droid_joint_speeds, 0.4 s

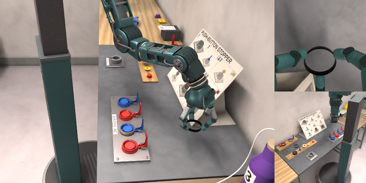R joints 68 25 77 13 -63 160, 291 -460 900, 0 0 -100, -64 76 0, 52, tips 0 -35 152, 30 17 152, -30 17 152. Torso joints 774. Base. Camera -190 -1035 1486, 34 77 -54, 93 -37 5

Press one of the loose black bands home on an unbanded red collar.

[0.51, -0.35, 0.64, 0.11, -0.30, -0.10, 0.75, 0.000, 0.000, 0.000, 0.000, 0.000, 0.000, 0.000, 0.000, 0.000, 0.000, 0.000, 0.000, 0.000]
